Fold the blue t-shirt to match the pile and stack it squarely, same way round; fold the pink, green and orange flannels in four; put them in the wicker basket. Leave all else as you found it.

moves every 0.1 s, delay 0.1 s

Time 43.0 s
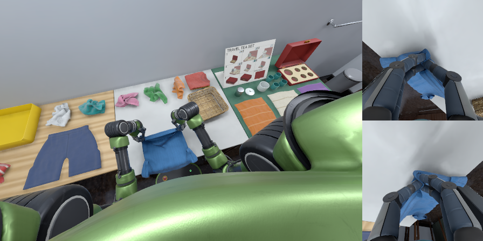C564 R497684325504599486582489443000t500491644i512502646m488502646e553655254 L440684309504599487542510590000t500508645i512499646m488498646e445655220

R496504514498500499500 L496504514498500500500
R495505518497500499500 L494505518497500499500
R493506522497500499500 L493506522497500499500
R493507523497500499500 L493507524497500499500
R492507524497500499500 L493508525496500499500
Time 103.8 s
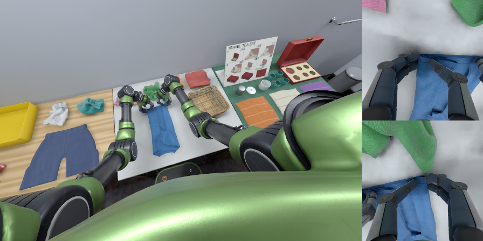C564 R469701382500600500598500521019t500481645i512518647m488518646e525637309 L437701369500600500595500532019t500519645i512482647m488482647e435642278

Lt500501501
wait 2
R500502499t500504500i500494499m500496500 L501501499t500496501i500505500m500505500
R499502499 L502501499t500496500
R498502498t500504500i500495500m500495500 L503502499t500495500i500505500m500506500
R498501498t500504500i500496500m500495500 L503502499t500495500i500505500m500506500
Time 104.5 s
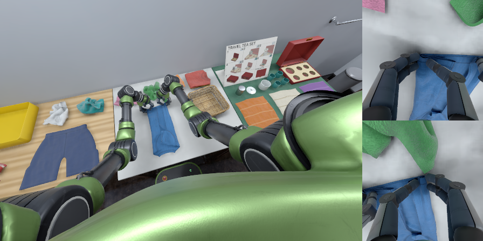C564 R469701382499600500598501521011t500485645i512513646m488514646e525637309 L438701370500600500595500532011t500515645i512486647m488487647e435641278

R498501498t500503501i500496500m500495500 L504501499t500495500i500505500m500506500
R498501498t500503501i500495500m500495500 L504501499t500496501i500505500m500506500
R498502498t500504501i500495500m500495500 L504502500t500495500i500506500m500507499
R498502498t500504500i500495500m500495500 Lt500495500i500506500m500507499
R499502498t500505500i500494500m500494500 L502502499t500495500i500506500m500507499
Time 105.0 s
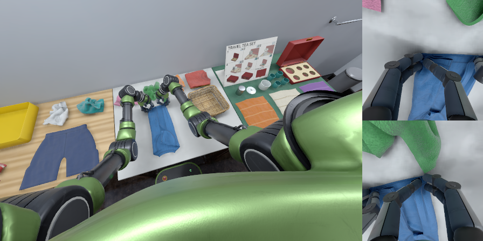C564 R468701382499600500598501521001t500491645i512508647m488509647e524637309 L439701370500600500595500532000t500508646i512493647m488493647e436641279

Rt500505500i500494499m500493499 Lt500499500i500507499m500507499
Rt500499500i500493499m500492499 L501502499t500494497i500506497m500506497
Rt500507497i500492497m500492497 Lt500483491i500515493m500514493
Rt500518491i500484492m500484492 Lt500474484i500522488m500521488
Rt500527484i500478487m500478487 Lt500473483i500524487m500522487
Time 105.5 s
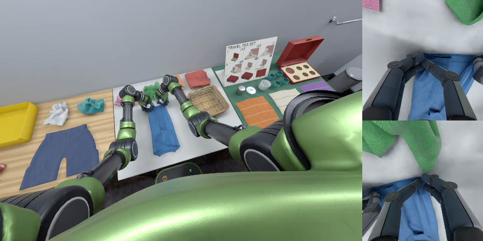C564 R467701382500600500598500521000t500493645i512504647m488505648e524636309 L439701370500600500595500532000t500504644i512496647m488498646e436641279

Rt500528483i500477487m500476486 Li500523487
Lt500476485m500519489
Rt500526484
Ri500479488
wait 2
R501498498 L501497499
R501495497 L501494499
R502490496 L502489498
R502486496 L502485497
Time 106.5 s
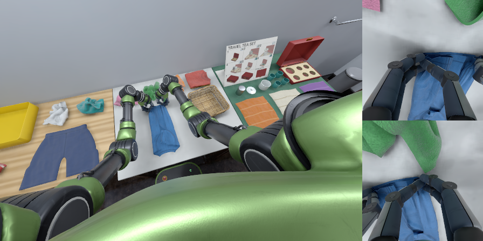C564 R468700381500600500598500521000t500494644i512503646m488505647e525637308 L440700369500600500595500532000t500503643i512496647m488500645e436641278

R503482494501500500500 L502482496501500500500
R503481493502500500500 L502481495502500501500
R503481491503500501500 L502482493503500501500
R503482489503500501500 L503482492503500501500
R504484488503500501500 L503484491503500501500
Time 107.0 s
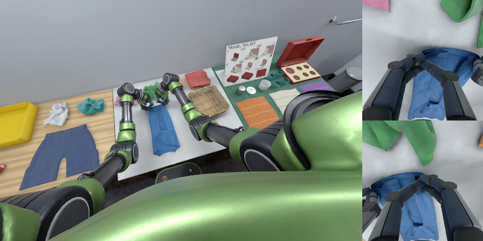C564 R469693379499600503598500521000t500494644i512503646m488505647e526640304 L440693368499600503595500532000t500503643i512496647m488501645e437643275

R504485487503500501500 L503485490503500501500
R504488488503500501500 L503488491
R503491490 L502491492502500500500
R502494493
L501497497
